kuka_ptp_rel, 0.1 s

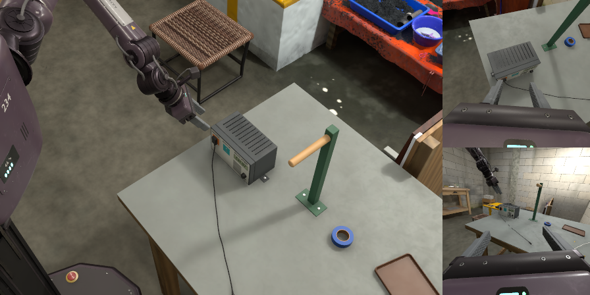R joints 20 64 -76 83 13 58 -147, 401 -197 198, 30 95 -7, 94 -28 20, 110. L joints 62 92 -102 122 -19 -38 -62, 422 401 230, 56 16 -81, 35 -94 5, 55. Torso joints 931. Base. Camera 597 -515 1308, -8 60 -79, 99 13 0

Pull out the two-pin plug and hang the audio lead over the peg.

L: PTP_REL {A1 -2.09, A2 -3.65, A3 -1.05, A4 -3.07, A5 1.99, A6 -3.11, A7 3.63}
L: GRIP(50.0)
